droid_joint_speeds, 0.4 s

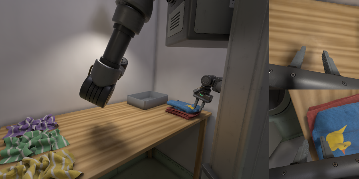R joints 4 -9 11 97 -35 -89 -98, 466 -195 78, 20 13 -97, 82 52 24, 31. L joints 0 26 -8 123 50 -103 -9, 441 424 224, 38 18 -91, 43 -91 0, 44. Torso joints 945. Base. Camera -371 337 391, 97 -10 -21, -10 -100 2

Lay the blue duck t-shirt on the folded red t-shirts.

[0.01, -0.03, -0.16, 0.16, 0.51, -0.21, -0.32, 0.65, 0.00, 0.01, -0.01, 0.01, -0.01, 0.00, 0.02, 0.60, -0.001, 0.000, 0.000, 0.000]
